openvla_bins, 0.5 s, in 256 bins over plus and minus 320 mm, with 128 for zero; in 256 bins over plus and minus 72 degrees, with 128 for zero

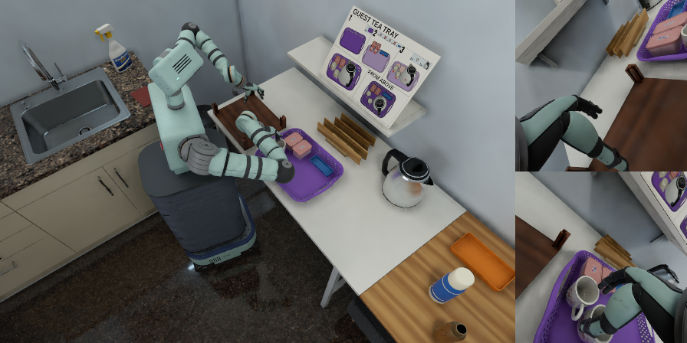R 56 -145 1545, 7 56 83, 96 -26 9, 55, tips 12 6 104, 18 73 105, 4 73 105. L -20 -376 1711, 7 56 82, -96 25 -9, 78, tips 13 6 105, 18 -85 106, 3 -84 105. Base. Camera 1318, -8 -56 -83

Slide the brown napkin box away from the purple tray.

127 128 128 128 128 128 175 128 128 128 128 128 128 128 128 128 128 128 128 128 128 128 244 128 128 128 128 128 128 128 128 128 95 120 153
